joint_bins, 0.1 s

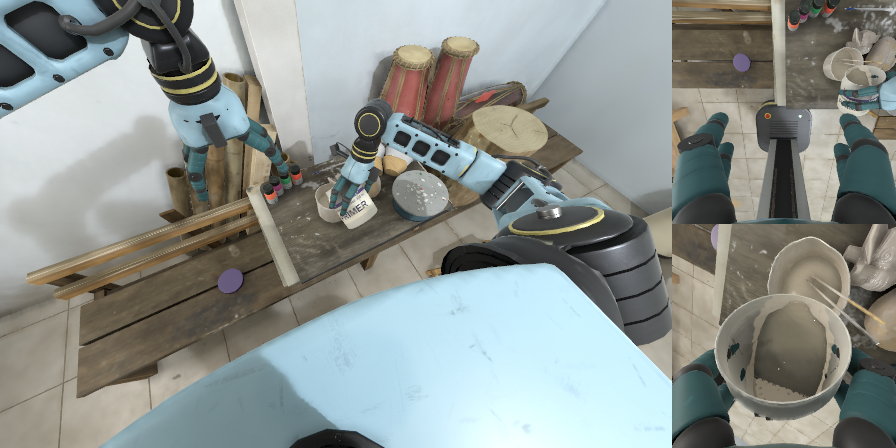R joints 32 52 -38 107 76 -95 104, 416 -221 147, -13 27 -95, 40 -87 -30, 92, tips 19 -54 131, 19 54 131, -19 53 131, -19 -53 132. L joints 104 18 -82 97 -75 100 -9, 405 1 380, 0 0 -100, 0 -100 0, 112, tips 19 66 131, 19 -66 131, -19 -66 131, -19 66 131. Torso joints 521. Camera 112 -30 662, 42 -21 -88, -44 -90 0

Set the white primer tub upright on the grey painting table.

115 141 133 140 126 148 126 176 128 128 128 128 128 128 128 128 128 128 128 128 128 128 128 128 128 128 128 255 128 128 128 128 128 128 128 128 128 128 128 128 128
